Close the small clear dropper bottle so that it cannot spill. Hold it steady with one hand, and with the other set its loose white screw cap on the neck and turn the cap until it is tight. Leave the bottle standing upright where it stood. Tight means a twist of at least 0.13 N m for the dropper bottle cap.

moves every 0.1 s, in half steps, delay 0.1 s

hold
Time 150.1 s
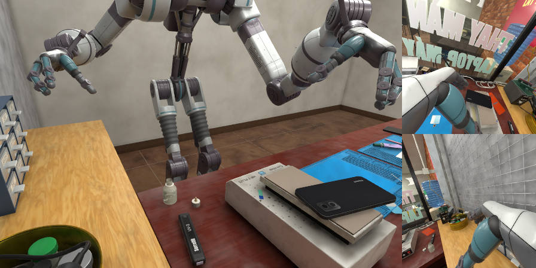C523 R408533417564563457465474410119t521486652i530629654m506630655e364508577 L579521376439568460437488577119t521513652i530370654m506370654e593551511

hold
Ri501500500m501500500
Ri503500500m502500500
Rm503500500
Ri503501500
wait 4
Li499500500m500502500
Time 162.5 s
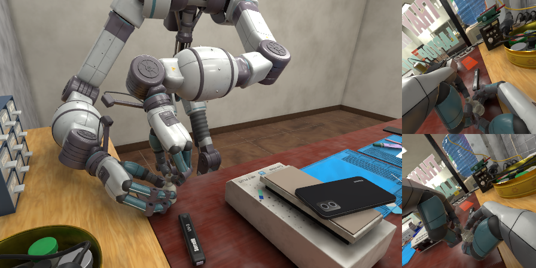C523 R481582363590541514516499401026t522534653i534580655m509580654e379554484 L484575365504600496434506575005t524462632i527427635m508445581e558517456

L501508496500544500500t501497500e555488507
L501508496500546500500t501497500i501505498m500500499e558484506
L501506496499546502500t501496499e555484507
L501502496501544503500t501495498m500499497
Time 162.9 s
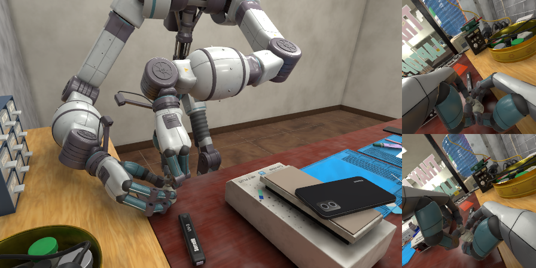C523 R481583363590541514516500401026t523534652i534580655m509580654e379554484 L484577365503600495459506591005t524462633i527428635m509445582e568515457

L501502496501538503500t501494498i501504498
L501502496499524502500
Lm500500499
Lt501496499
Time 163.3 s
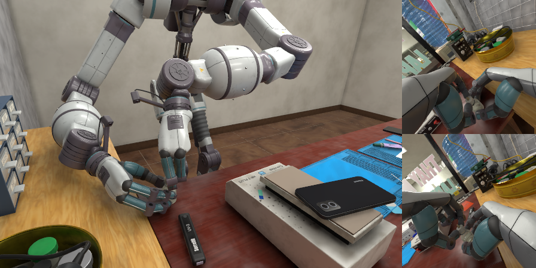C523 R481583363590541514516499401026t523534652i534580655m509580654e379554484 L484577364501600494484506599005t524461632i527428635m509444579e576513459

Rt499517496i498490497m500493498 Lt501498500i500502500
L499502497500504500500m500501502
L499502497502528501500t500497499m500501503e523484501
L498504495502556501500t500496499i500503499
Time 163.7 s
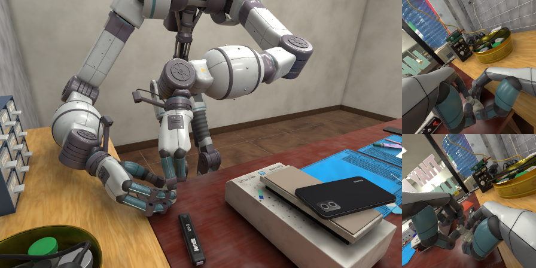C523 R481583363590541514516499401026t522534653i534580655m509580654e379554484 L484577364501600494485506599005t525462633i527428635m509444579e577513459

L500504494502574501500m500499500e553456501
L498504495501584503500t501495498i501505498m500499498
L497502497501578503500t501494498e535440488
L497502497501564503500i501506497
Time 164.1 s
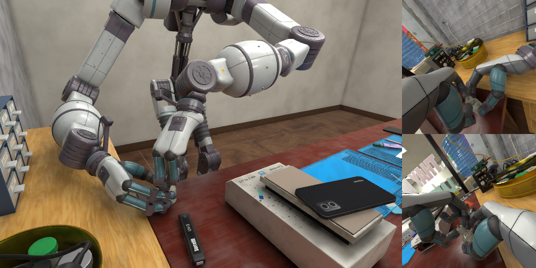C523 R481582363590541514516499401026t522534653i533580655m509580654e379554484 L484577364499600495534505594005t524461633i527428635m509444580e586504458

L495502496501556503500m500500499
L497502497501554503500i501505498
L497500497501552503500
L496500499502550501500
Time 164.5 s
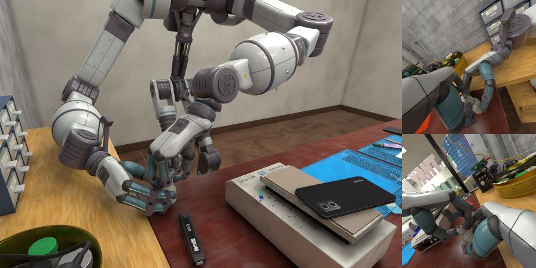C523 R481583363590541514516500401026t522534653i533580654m509580654e379554484 L483577363497600495571505570004t525461632i527428635m509444579e588494455

L496500500502550501500
L496500500501552503500i501506497
L495502502501558503500t500495498
L495502502502564501500
